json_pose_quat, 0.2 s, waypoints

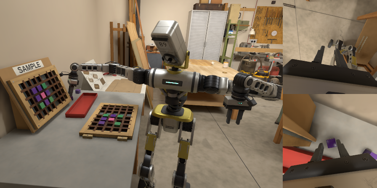R 79 -770 55, 19 -17 -97, -67 -74 0, 43. L 250 330 131, 0 0 -100, 21 -98 0, 35. Base. Camera 1110 129 536, -89 -28 -35, -31 95 3
{"right": {"position": [0.079, -0.770, 0.055], "rotation": [0.047, 0.926, -0.354, 0.119], "gripper": 0.043}, "left": {"position": [0.250, 0.330, 0.131], "rotation": [0.001, 0.994, 0.105, 0.000], "gripper": 0.035}, "base": [0.000, 0.000, 0.000]}

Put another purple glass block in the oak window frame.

{"right": {"position": [0.079, -0.770, 0.042], "rotation": [0.048, 0.926, -0.356, 0.120]}}
